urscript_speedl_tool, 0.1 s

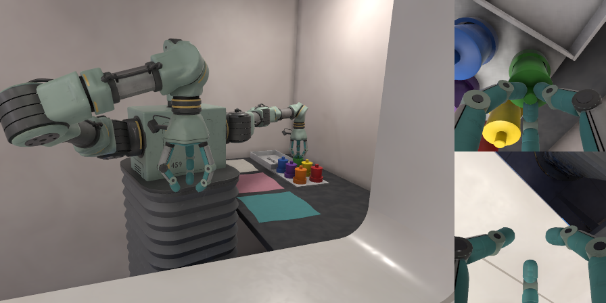R -81 227 638, 0 100 0, 85 0 53, 40, tips 0 -28 146, 24 14 146, -24 14 146. L 381 425 1629, 3 100 1, 21 -1 98, 10, tips 0 13 146, 11 -6 146, -12 -6 146. Base. Camera 1396, 0 24 97, 100 -1 0

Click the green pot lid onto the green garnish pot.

speedl(in_tool([0.002, 0.004, -0.001, 0.00, 0.00, 0.00]), a=5) # right
rq_move(184) # right
set_thumb([0.000, 0.000, 0.000]) # right
set_index([0.000, 0.000, 0.000]) # right
set_middle([0.000, 0.000, 0.000]) # right
speedl(in_tool([-0.003, 0.004, 0.004, 0.00, 0.00, 0.00]), a=5) # left
rq_move(255) # left
set_thumb([0.000, 0.000, 0.000]) # left
set_index([0.000, 0.000, 0.000]) # left
set_middle([0.000, 0.000, 0.000]) # left
set_base([0.000, 0.000, 0.00])
